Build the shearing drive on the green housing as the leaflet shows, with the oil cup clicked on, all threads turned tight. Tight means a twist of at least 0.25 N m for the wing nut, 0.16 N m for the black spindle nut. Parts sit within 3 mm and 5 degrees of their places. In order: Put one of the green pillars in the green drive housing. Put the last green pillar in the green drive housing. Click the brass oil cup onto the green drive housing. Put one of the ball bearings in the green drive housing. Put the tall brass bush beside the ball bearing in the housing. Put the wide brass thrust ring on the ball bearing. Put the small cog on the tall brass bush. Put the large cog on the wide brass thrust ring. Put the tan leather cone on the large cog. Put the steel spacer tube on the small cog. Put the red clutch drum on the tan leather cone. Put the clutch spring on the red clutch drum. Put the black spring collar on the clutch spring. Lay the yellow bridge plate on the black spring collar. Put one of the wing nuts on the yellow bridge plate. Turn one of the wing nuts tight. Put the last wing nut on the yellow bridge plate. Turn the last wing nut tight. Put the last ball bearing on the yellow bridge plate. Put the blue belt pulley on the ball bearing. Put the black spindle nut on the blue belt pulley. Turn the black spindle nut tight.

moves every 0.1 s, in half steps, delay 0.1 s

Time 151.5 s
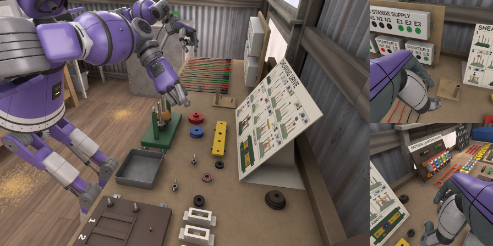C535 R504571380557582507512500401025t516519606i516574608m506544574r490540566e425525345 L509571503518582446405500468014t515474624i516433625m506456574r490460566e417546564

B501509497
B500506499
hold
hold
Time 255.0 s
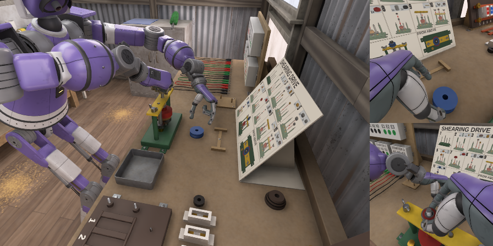C535 R481585427497582557600500505014t517528624i515567624m506545562r490543555e415534337 L517617425470582451414499551043t515493624i515414625m507456574r490460566e465562518

R500494500
R500490500
Rt501530488i505470488
Rt502528489i505472489
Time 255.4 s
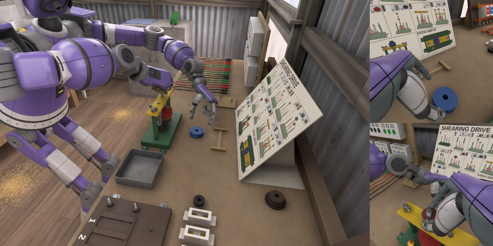C535 R480585427497582557600501505013t515528624i515567624m506545562r490543555e415534337 L518617425470582451414499551043t515493624i515414625m507456574r490460566e465562518

Rt501521493i503479493
Rt502514496i500485496
Rt504515496i498484495
R500504500
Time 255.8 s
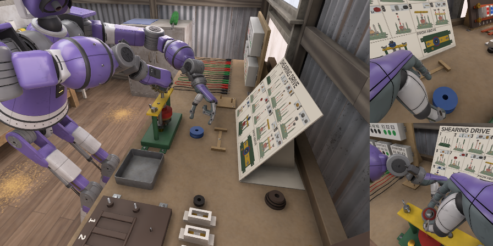C535 R480584427497582557600500505014t513528624i517568625m506545562r490543555e415533337 L518617425470582451414499551043t515493624i515414625m507456574r490460566e465562518

R500508500
R500512500
R500510500
R500506500
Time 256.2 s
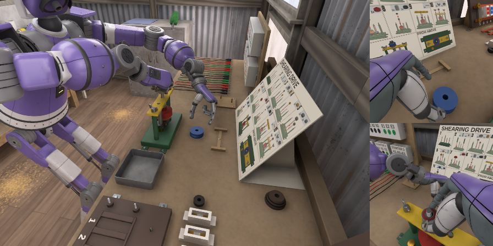C535 R480585427497582557600500505014t515527624i515568625m506545562r490543555e415534337 L518617425470582451414499551043t515493624i515414625m507456574r490460566e465562518

R500502500
hold
hold
R500510500
R500518500
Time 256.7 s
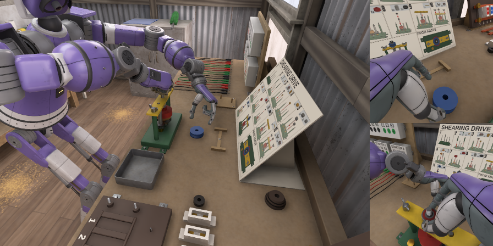C535 R481586427497582557600500505014t515527624i515568625m506545562r490543555e415535337 L518617425470582451414499551043t515493624i515414625m507456574r490460566e465562518

R500520500
R500516500
R500510500
hold
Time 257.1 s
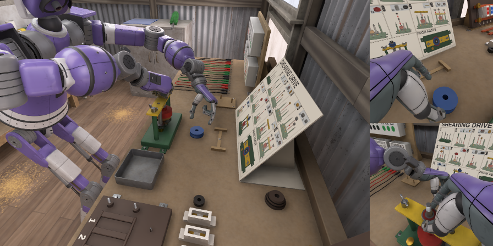C535 R481590427497582557600500505014t515527624i515568625m506545562r490543555e416537337 L518617425470582451414499551043t515493624i515414625m507456574r490460566e465562518

hold
Rt501513497i502488497
Rt501504499i501496499
Rt500499500i500501500
Rt500499500i500501500
Rt500498500i500502500
Rt500498500i500502500
Rt500496500i500503500
Rt500496500m500499502r500499502
Rt500496500m500499506r500499505
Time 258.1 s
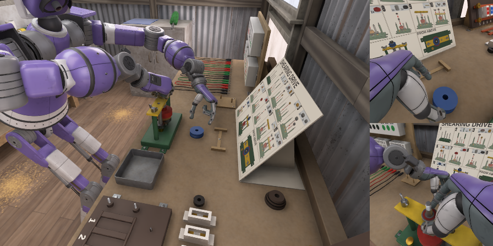C535 R481590427497582557600500505020t515524624i515571625m506545562r490543555e416537337 L518617425470582451414499551043t515493624i515414625m507456574r490460566e465562518

Rm500500507r500497506
Rm500500506r500498507
Ri500501500m500500506r500499505
Rm500500502r500500504
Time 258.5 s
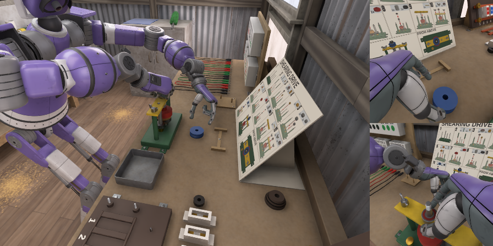C535 R481590427497582557600500505024t515520624i515573625m506544569r490540562e416537337 L518617425470582451414499551043t515493624i515414625m507456574r490460566e465562518

Rm500500502
R500500497m500500502
R500496486m500500502
R501488475
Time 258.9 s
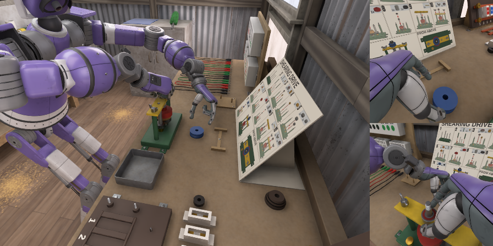C535 R480590427497582557600500505024t515520624i515574625m506544573r490540566e416537337 L518617425470582451414499551043t515493624i515414625m507456574r490460566e465562518

R501476463m500500501
R501464458
R501462463e468476486
R501468475
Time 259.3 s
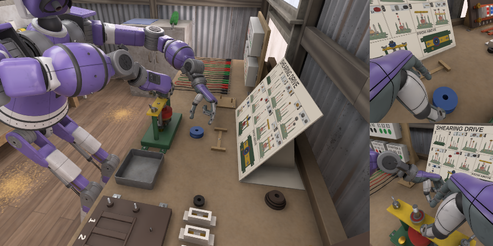C535 R481585419497582557600500505024t515520624i515574625m506544574r490540566e410535334 L518617425470582451414499551043t515493624i515414625m507456574r490460566e465562518

R503480486
hold
hold
hold
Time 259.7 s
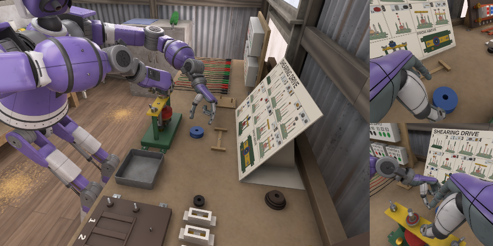C535 R481581417497582557600500505024t515520624i515574625m506544574r490540566e407533333 L518617425470582451414499551043t515493624i515414625m507456574r490460566e465562518

Rt500499501i500501501m500500501
Rt500492502i501509502m499501512
Rt500481502i503520502m498511533
Rt500474499i507526499m498539547
Rt500476497m500559538
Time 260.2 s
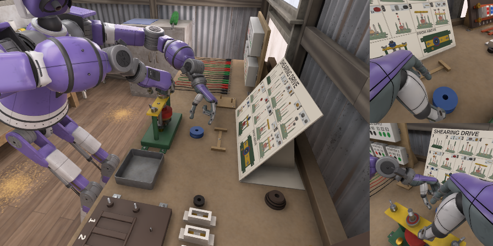C535 R481581417497582557600500505046t515507627i517589627m505547597r490540566e408533333 L518617425470582451414499551043t515493624i515414625m507456574r490460566e465562518

Ri506512497m502546518
Rm502528502
Ri502503499m501511499
hold
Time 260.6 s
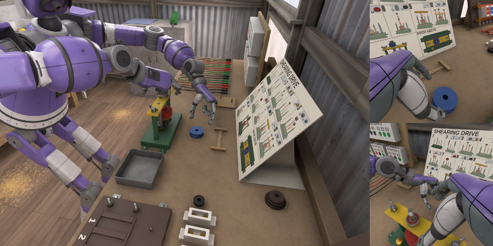C535 R481581417497582557600500505096t515488623i523605624m506602625r490540566e408533333 L518617425470582451414499551043t515493624i515414625m507456574r490460566e465562518

hold
hold
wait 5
R492500483497502500500t500509501i500491501m500495500
R486500461493504498500t500515501i500485501m500489500
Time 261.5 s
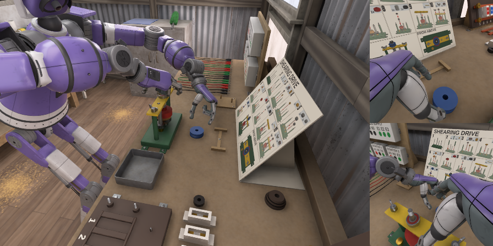C535 R481581417497582557600500505096t515488623i524605624m506606625r490540566e408533333 L518617425470582451414499551043t515493624i515414625m507456574r490460566e465562518

R485498429489506500500t500515501i500485501m500488500
R490498405484506501500t500513500i500488500m500488500
R507498390480506502500t500513500i500488500m500488500
R522500389480506502500t500514500i500488500m500488500e468502489
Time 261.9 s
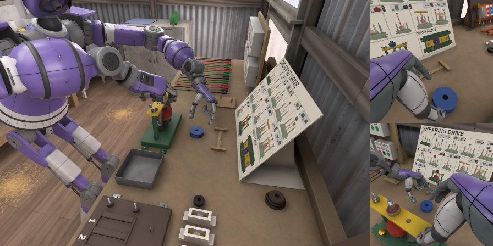C535 R479581400499587549600500501069t515506624i524587625m506592625r490540566e398535328 L518616425470582451414499551043t515493624i515414625m507456574r490460566e465562518

R533500392480506502500t500506500i500490500m500488500e482494495
R538500391480508502500t500504500i500495500m500489500
R538506391480508502500t500502500i500497500m500495500
R539514395482506501500t500503500m500496500
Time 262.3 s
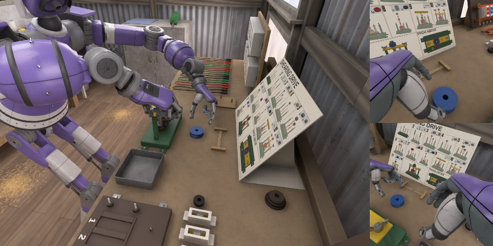C535 R485581377500593537600502496046t515515624i524576625m506577625r490540566e393535327 L518616425470582451414499551043t515493624i515414625m507456574r490460566e465562518

R542526398479506501500t500499500m500499500
R544538401479508501500t500506499i500496499m500496499
R544550412479508501500t500502500i499500500m500499500e528502509
R545562417479508501500t500505500i500498500m500498500
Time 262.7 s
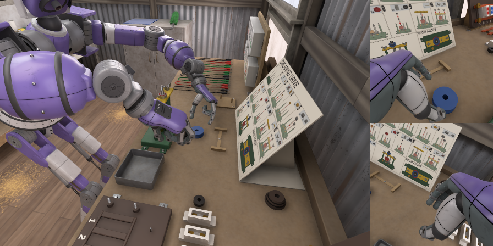C535 R494588356500597524600502491040t515519624i524573625m506574625r490540566e396536327 L518617425470582451414499551043t515493624i515414625m507456574r490460566e465562518

R546574424479508501500t500499501i500502501m500501501
R543582432479508501500t500499500m500501500
R543586438479508501500
R541586445480508499500
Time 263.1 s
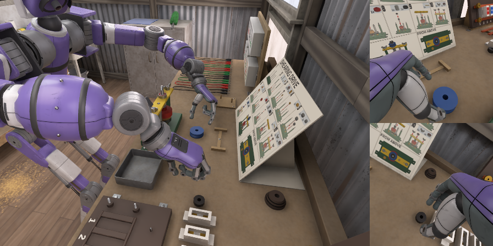C535 R503603339500600509599502485040t515519624i524574626m506574625r490540566e405539330 L518617425470582451414499551043t515493624i515414625m507456574r490460566e465562518

R533568459486506500500
R524548472490504498500
R513522488
hold
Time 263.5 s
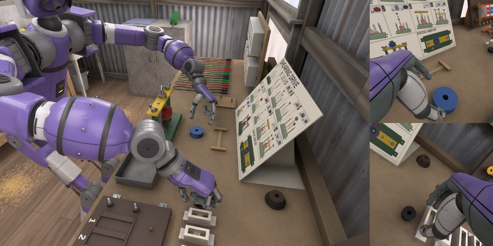C535 R509616331500600501598500481041t515519624i524575626m506575625r490540566e413545334 L518617425470582451414499551043t515493624i515414625m507456574r490460566e465562518

R500500500
hold
hold
L496508493
L491516484
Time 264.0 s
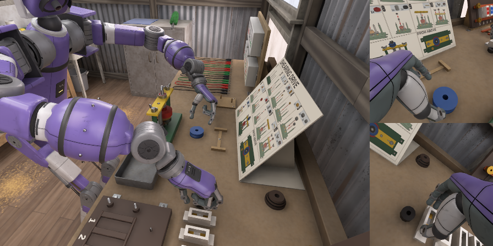C535 R509616331501600500598500481041t515519624i524575626m506575625r490540566e414546334 L518617425470582451414499551043t515493624i515414625m507456574r490460566e465562518

L484526474e503502486
L483532470e506502478
L487530477e503506483
L492526488t500497500i500504500
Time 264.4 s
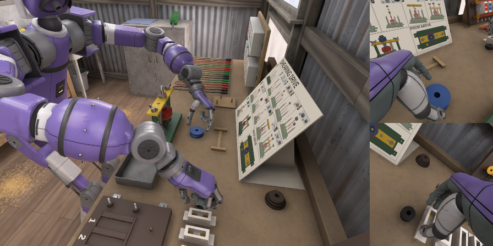C535 R509616331501600500598499481041t515519624i524575626m506575625r490540566e414546334 L514622420470582451414499551043t515493624i515414625m507456574r490460566e466563515

L496522496t500491500i500510500
R500500500 L499518499t500498500i500503500
Lt500492500i500508500m500500499r500500499
Lt500486499i501513499m500500497r500500497
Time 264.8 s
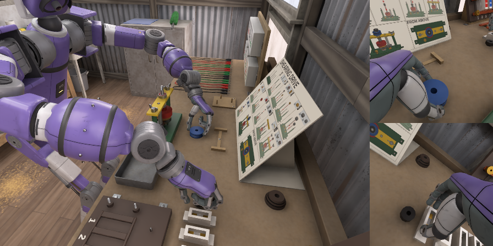C535 R509616331501600500598499481041t515519624i524575626m506575625r490540566e414546334 L514626419470582451414499551036t515488624i515419625m507456574r490460566e466565513

Lt501480497i502519497
Lm500500497r500500497
Lt502479496i502521496m500500497r500500497
Lm500500497
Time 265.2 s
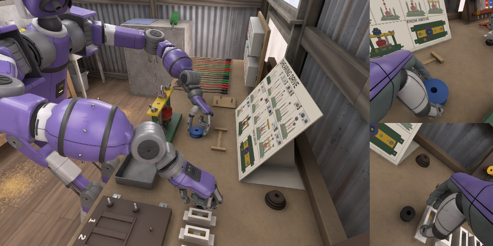C535 R509616331501600500598499481041t515519624i524575626m506575625r490540566e414546334 L514626419470582451414499551032t515486624i516421625m507456570r490460562e466565513

Lm500500497r500500497
Lm500500497r500499497
hold
Lm500500497r500499498
hold
L500492500m500499498r500499498
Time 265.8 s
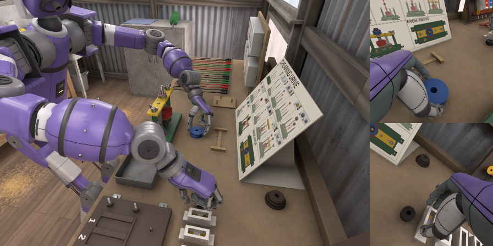C535 R509616331501600500598499481041t515519624i524575626m506575625r490540566e414546334 L514626419470582451414499551032t515485624i516422625m507456566r490459558e466565513

L500480500
L500460500
L496438501
L491416503
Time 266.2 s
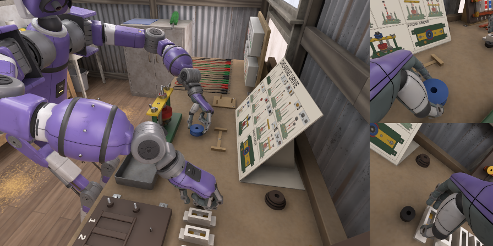C535 R509616331501600500598499481041t515519624i524575626m506575625r490540566e414546334 L514622419470582451414499551032t515485624i516422625m507455564r490458556e466563514

L487402504499498499500e501434521
L484394504
L484396504500498500500
L484394504
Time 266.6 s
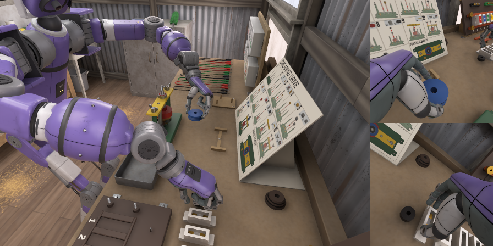C535 R509616331501600500598499481041t515519624i524575626m506575625r490540566e414546334 L512603419472582450413501550032t515485624i516422625m507455564r490458556e466551519

L481396506500498500500e489440518
L469400510500498500500
L451414515500498500500
L428440523500498500500
